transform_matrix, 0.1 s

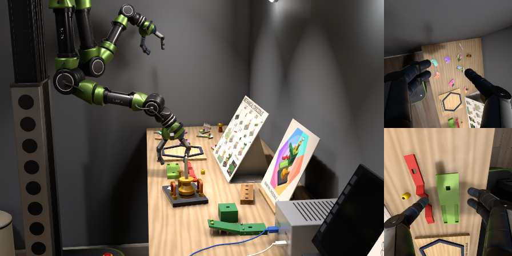R 471 -289 67, 0 0 -100, -100 1 0, 73, tips 0 -46 146, 12 45 146, -12 44 146. L 422 458 445, 33 23 -91, 93 -26 27, 63, tips 0 41 145, 12 -40 146, -12 -40 146. Base. Camera 382 -2247 650, 8 97 -23, 100 -9 -1
right matrix: -0.008 -1.000 0.001 0.471 -1.000 0.008 0.001 -0.289 -0.001 -0.001 -1.000 0.067; gripper: 0.073; thumb: 0.000 -0.046 0.146; index: 0.012 0.045 0.146; middle: -0.012 0.044 0.146
left matrix: 0.175 0.926 0.333 0.422 0.937 -0.261 0.232 0.458 0.302 0.272 -0.914 0.445; gripper: 0.063; thumb: 0.000 0.041 0.145; index: 0.012 -0.040 0.146; middle: -0.012 -0.040 0.146
base: 0.000 0.000 0.000

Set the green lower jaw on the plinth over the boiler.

right matrix: -0.007 -1.000 0.000 0.470 -1.000 0.007 -0.001 -0.291 0.001 0.000 -1.000 0.043
left matrix: 0.176 0.927 0.332 0.422 0.937 -0.261 0.233 0.458 0.303 0.270 -0.914 0.445; gripper: 0.064; middle: -0.012 -0.041 0.146
